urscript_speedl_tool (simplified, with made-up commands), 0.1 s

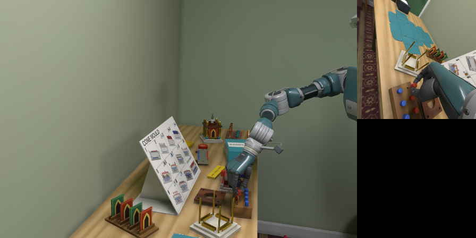R 233 520 1075, 0 100 0, -83 0 -55, 3, tips 15 33 124, 16 58 125, 7 45 64, -10 42 58, -21 41 52. Base. Camera 617, 1 24 97, 100 -3 0

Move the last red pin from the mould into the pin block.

speedl(in_tool([-0.002, -0.001, 0.005, 0.00, 0.00, 0.00]), a=5)
rq_move(255)
set_thumb([0.000, 0.000, 0.000])
set_index([0.000, 0.000, 0.000])
set_middle([0.000, 0.000, 0.000])
set_ring([0.000, 0.000, 0.000])
set_little([0.000, 0.000, 0.000])
set_base([0.000, 0.000, 0.00])
